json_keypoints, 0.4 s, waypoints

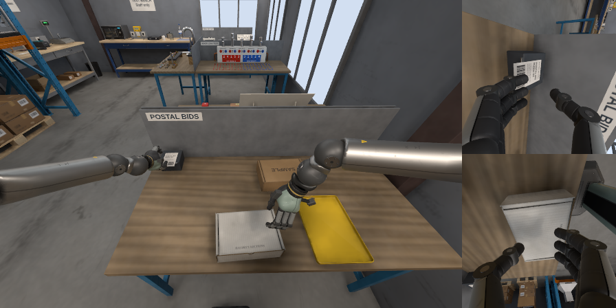R 437 -160 177, -4 32 -95, -100 -3 3, 50, tips 0 -34 145, 23 34 147, 0 33 147, -23 34 146. L 771 347 166, 81 2 -58, 58 2 81, 36, tips 0 28 145, 23 -26 146, 0 -26 146, -23 -27 146. Base. Camera 142 0 744, 75 -2 -67, -3 -100 0
{"right": {"points": [442.0, -198.9, 289.9, 471.7, -158.9, 175.3, 402.0, -161.2, 177.7], "thumb": [0.0, -34.3, 144.7], "index": [23.0, 33.6, 146.6], "middle": [0.0, 33.2, 146.7], "ring": [-23.0, 33.6, 146.5]}, "left": {"points": [672.9, 344.2, 235.5, 786.8, 347.4, 188.6, 754.4, 346.5, 143.1], "thumb": [0.0, 27.8, 144.7], "index": [23.0, -26.3, 146.1], "middle": [0.0, -25.8, 146.2], "ring": [-23.0, -26.6, 146.2]}, "base": [0.0, 0.0, 0.000]}

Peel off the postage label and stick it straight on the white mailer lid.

{"right": {"points": [439.2, -201.2, 290.8, 469.1, -161.1, 176.3, 399.3, -163.4, 178.6], "thumb": [0.0, -34.3, 144.6], "index": [23.0, 33.8, 146.7], "middle": [0.0, 33.4, 146.8], "ring": [-23.0, 33.3, 146.4]}, "left": {"points": [650.2, 339.5, 190.9, 769.9, 342.7, 161.9, 744.6, 342.2, 111.8], "thumb": [0.0, 28.5, 144.2], "index": [23.0, -26.5, 146.1], "middle": [0.0, -26.0, 146.2], "ring": [-23.0, -26.9, 146.2]}, "base": [0.4, 0.5, 0.000]}
